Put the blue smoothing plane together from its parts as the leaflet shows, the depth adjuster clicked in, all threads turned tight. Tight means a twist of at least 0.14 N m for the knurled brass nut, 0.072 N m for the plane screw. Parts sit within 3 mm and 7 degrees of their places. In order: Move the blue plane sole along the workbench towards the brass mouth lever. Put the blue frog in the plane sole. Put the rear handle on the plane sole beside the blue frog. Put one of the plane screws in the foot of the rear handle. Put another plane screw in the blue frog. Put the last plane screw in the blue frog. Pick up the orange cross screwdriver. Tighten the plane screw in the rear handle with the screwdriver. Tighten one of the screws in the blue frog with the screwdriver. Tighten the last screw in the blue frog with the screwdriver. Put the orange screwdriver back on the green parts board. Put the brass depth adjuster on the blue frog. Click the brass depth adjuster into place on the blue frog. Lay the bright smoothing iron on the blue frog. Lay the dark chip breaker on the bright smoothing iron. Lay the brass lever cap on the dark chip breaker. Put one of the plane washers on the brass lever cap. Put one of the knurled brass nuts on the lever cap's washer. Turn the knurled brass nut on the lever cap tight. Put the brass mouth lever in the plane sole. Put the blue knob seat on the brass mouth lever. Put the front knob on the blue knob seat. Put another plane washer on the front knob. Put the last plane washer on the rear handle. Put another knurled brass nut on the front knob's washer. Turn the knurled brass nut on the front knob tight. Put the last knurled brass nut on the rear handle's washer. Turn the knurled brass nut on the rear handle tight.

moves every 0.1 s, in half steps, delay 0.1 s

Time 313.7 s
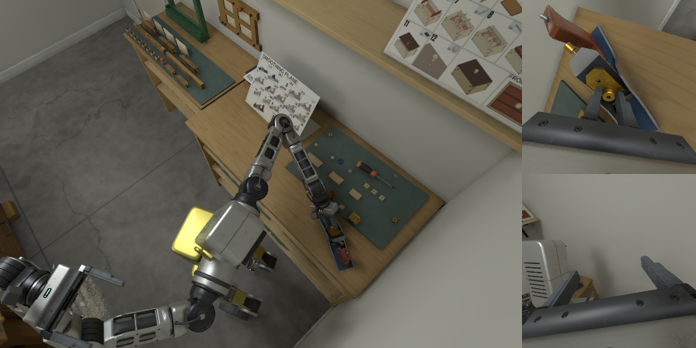C562 R412658256592524469470493405110e371710243 L556816347531581451418549528029e505745432

L500500497481426571500
L498500499481426571500
L500500500481426571500
L500500500480426572500
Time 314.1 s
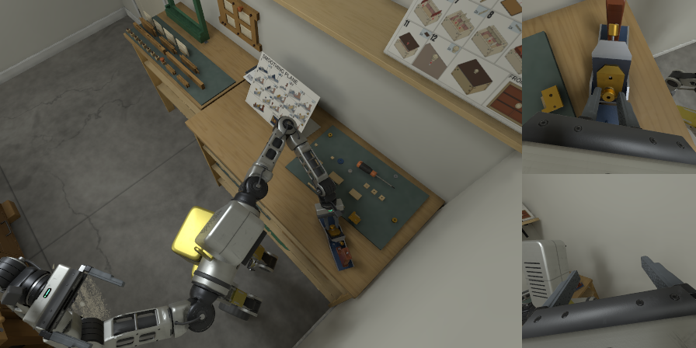C562 R412658256592524469470493405110e371710243 L556816347513586451404498471029e509747430

L498500499480426572500
L497500500481426571500
L498500499481426571500
L500498500481426568500
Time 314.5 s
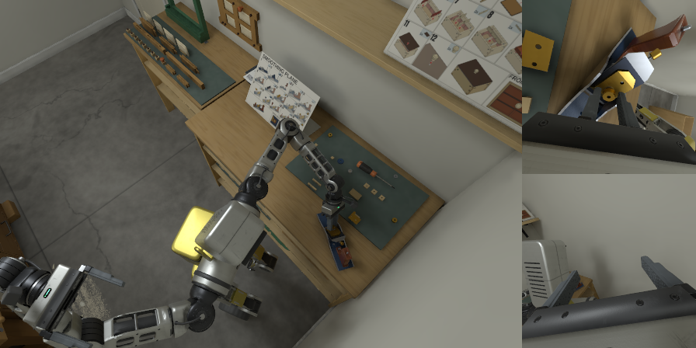C562 R412658256592524469470493405110e371710243 L556816347498580440449448431029e510748429

L500500500483436559500
L500500500486452546500
L500500500493474526500
L500500500498490509500
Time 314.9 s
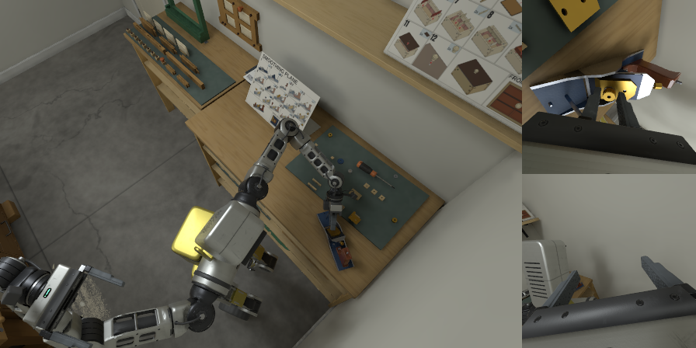C562 R412658256592524469470493405110e371710243 L556816347495571430505430429029e509748430

hold
hold
L500500500506522481487
L500500500511542460500
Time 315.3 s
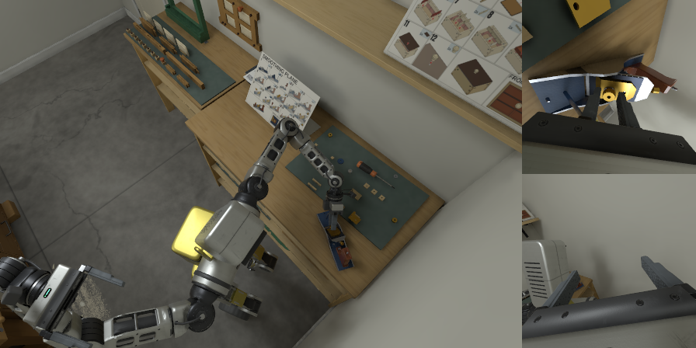C562 R412658256592524469470493405110e371710243 L556816347495571430506430429028e510748430

L500500500516558442500
L500500500518570434500
L500500500519574429494
L500500500519574429500
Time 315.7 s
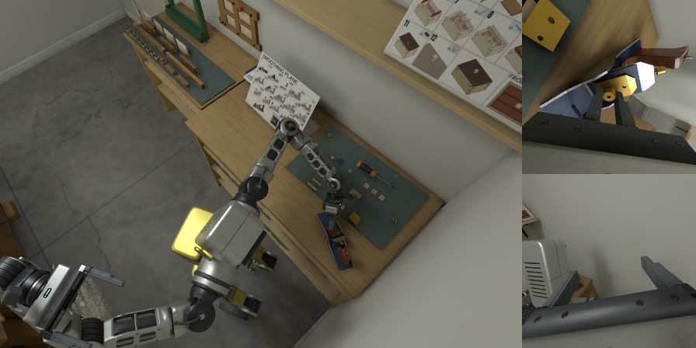C562 R412658256592524469470493405110e371710243 L556816347499581442445451433021e510748430

L500500500519574429500
L500500500519576429500
L500500500519576429500
L500500500521574430500
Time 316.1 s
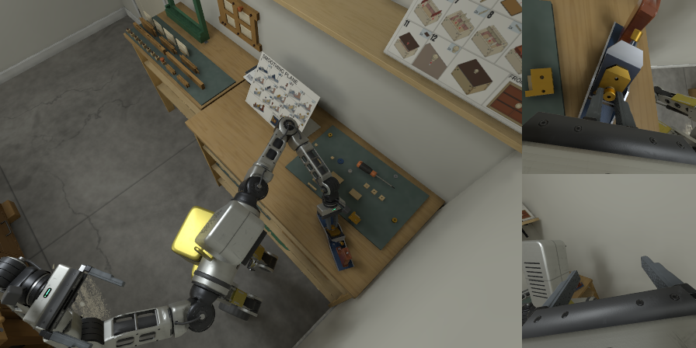C562 R412658256592524469470493405110e371710243 L556816347513586450405496468021e508747430

L500500500521574430500
L500500500521576430500
Re499500502 L500500500521576430500e478494510
L500500500519574432500
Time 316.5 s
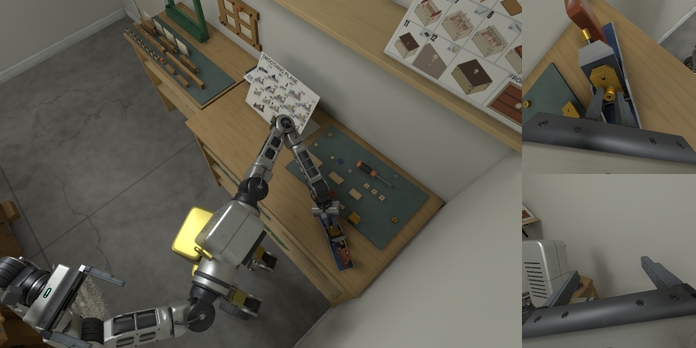C562 R412658256592524469470493405110e371710243 L557816347534580450421553531021e503745433

L498500499519564442500
L498500499515548455500
L498500499508528475500
hold
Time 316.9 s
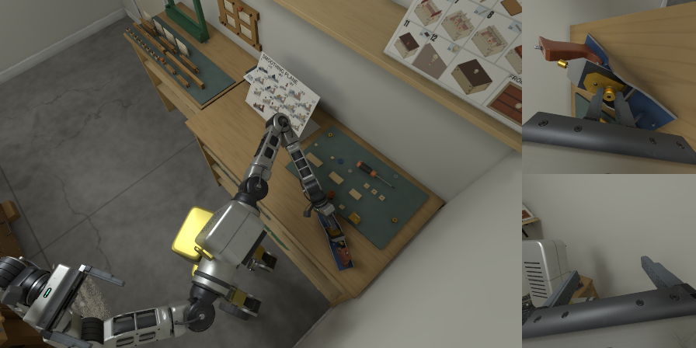C562 R412658256592524469470493405110e371710244 L557815347542571443467570563021e501743433

hold
hold
L497500500496480520510
L497500500489458540508
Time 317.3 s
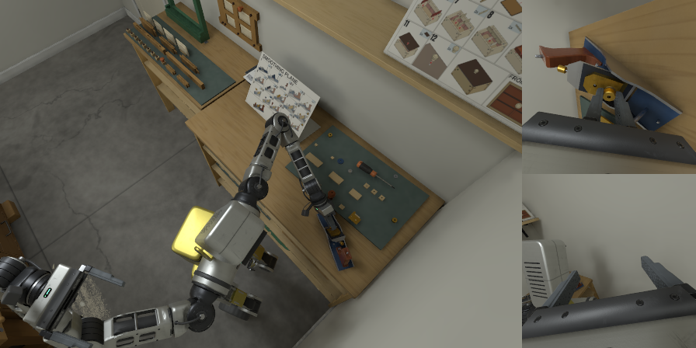C562 R412658256592524469470493405110e371710243 L557815347541571443468570564021e501744433

L500502500484440558500
L502502501481428568500
L500500500480424572500
L499500502480424572500
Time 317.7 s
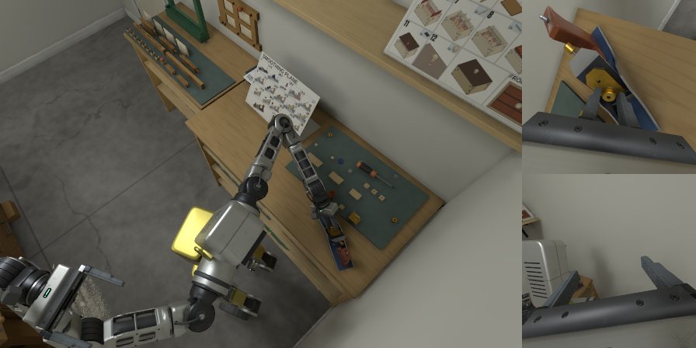C562 R412658256592524469470493405110e371710243 L557816347532581450418550528029e505745432

L498500499480426572500
L498500499480426572500
L498500499481426571500
L500500500481426571500
